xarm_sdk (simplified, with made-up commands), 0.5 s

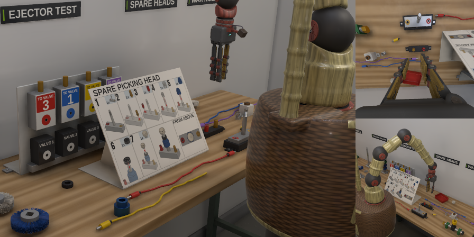R 570 -118 226, 0 0 -100, -25 97 0, 34. Base. Camera -800 1128 692, 75 -58 -33, -60 -80 6
arm.set_servo_cartesian([570.1, -117.5, 225.6, 179.7, -0.1, -165.7])
arm.set_gripper_position(221)
base.move(0.0, 0.0, 0.0)

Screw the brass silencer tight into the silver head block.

arm.set_servo_cartesian([570.0, -117.1, 175.4, 179.7, -0.2, -165.7])
